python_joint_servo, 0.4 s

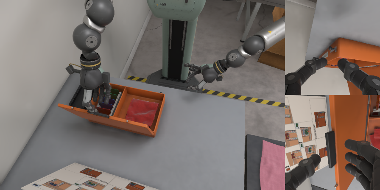R joints 124 4 -132 50 -65 35 -41, 766 -138 334, 37 0 -93, -93 -1 -37, 40, tips 0 -29 144, 23 28 146, 0 28 146, -23 29 146. L joints 105 76 -123 131 -28 8 -21, 442 153 118, 23 -71 -67, 95 31 0, 16, tips 0 18 145, 23 -103 129, 0 -16 147, -23 -102 129. Torso joints 670. Base. Camera 1038 165 896, -51 -23 -83, -29 95 -9
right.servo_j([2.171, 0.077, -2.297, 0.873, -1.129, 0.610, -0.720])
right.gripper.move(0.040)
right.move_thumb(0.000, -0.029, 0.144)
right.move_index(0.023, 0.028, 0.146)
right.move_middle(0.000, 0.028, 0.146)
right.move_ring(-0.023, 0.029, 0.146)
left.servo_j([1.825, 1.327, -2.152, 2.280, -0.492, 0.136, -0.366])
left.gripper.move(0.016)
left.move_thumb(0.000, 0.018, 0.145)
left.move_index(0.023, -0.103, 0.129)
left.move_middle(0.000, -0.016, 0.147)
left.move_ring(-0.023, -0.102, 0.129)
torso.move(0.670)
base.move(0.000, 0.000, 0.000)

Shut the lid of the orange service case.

right.servo_j([2.132, 0.081, -2.293, 0.873, -1.103, 0.576, -0.709])
right.gripper.move(0.029)
right.move_thumb(0.000, -0.024, 0.145)
right.move_index(0.023, 0.023, 0.147)
right.move_middle(0.000, 0.022, 0.146)
right.move_ring(-0.023, 0.023, 0.147)
left.move_thumb(0.000, 0.017, 0.145)
left.move_index(0.023, -0.102, 0.130)
left.move_middle(0.000, -0.017, 0.146)
